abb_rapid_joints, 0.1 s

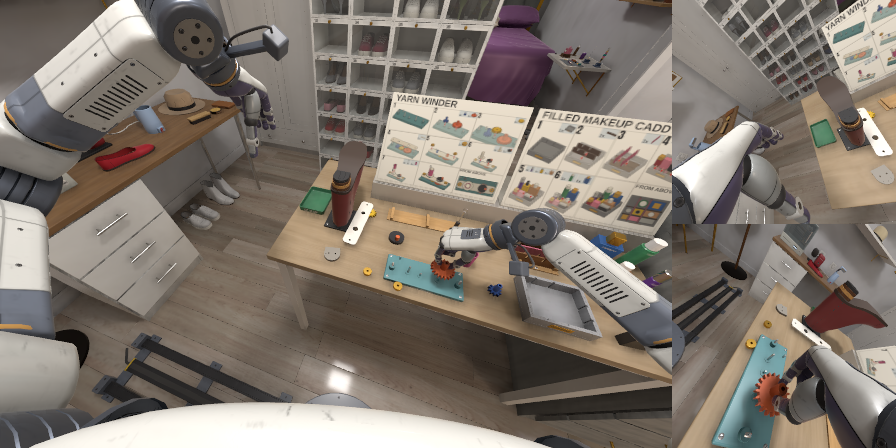R joints 27 61 -31 108 87 -67 -39, 476 -268 87, 1 -1 -100, 41 91 0, 4, tips 15 33 124, 16 59 125, 6 45 63, -10 43 56, -22 42 51. L joints 96 45 -65 106 70 -97 55, 565 191 386, 0 0 -100, -100 0 0, 96, tips 15 12 123, 21 -106 124, 4 -106 125, -13 -107 122, -28 -104 102. Torso joints 682. Base. Camera 128 5 612, 67 5 -74, 7 -100 0
T_ROB_R: MoveAbsJ [26.5,60.8,-31.0,108.1,86.6,-66.6,-38.6], vmax, fine, tool0;
T_ROB_R: g_MoveTo 4.3;
T_ROB_R: Set_thumb [14.9,32.7,124.0];
T_ROB_R: Set_index [15.8,58.8,125.0];
T_ROB_R: Set_middle [6.5,45.1,62.8];
T_ROB_R: Set_ring [-10.3,42.5,55.9];
T_ROB_R: Set_little [-22.0,41.8,50.8];
T_ROB_L: MoveAbsJ [95.5,45.5,-65.2,105.9,69.6,-96.8,54.5], vmax, fine, tool0;
T_ROB_L: g_MoveTo 96.0;
T_ROB_L: Set_thumb [15.1,12.0,123.1];
T_ROB_L: Set_index [21.1,-105.7,124.2];
T_ROB_L: Set_middle [4.0,-106.2,125.3];
T_ROB_L: Set_ring [-12.5,-106.9,121.5];
T_ROB_L: Set_little [-28.1,-104.4,102.2];
Set_torso [681.8];
Set_base [0.0,0.0,0.0];

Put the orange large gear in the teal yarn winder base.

T_ROB_R: MoveAbsJ [25.1,61.2,-31.0,108.3,88.6,-66.7,-42.1], vmax, fine, tool0;
T_ROB_R: g_MoveTo 0.0;
T_ROB_R: Set_thumb [16.9,48.6,118.6];
T_ROB_R: Set_index [18.8,44.6,119.7];
T_ROB_R: Set_middle [6.4,45.1,62.7];
T_ROB_R: Set_ring [-10.6,42.8,55.9];
T_ROB_R: Set_little [-21.6,41.8,50.6];
Set_base [-0.1,-0.1,0.0];
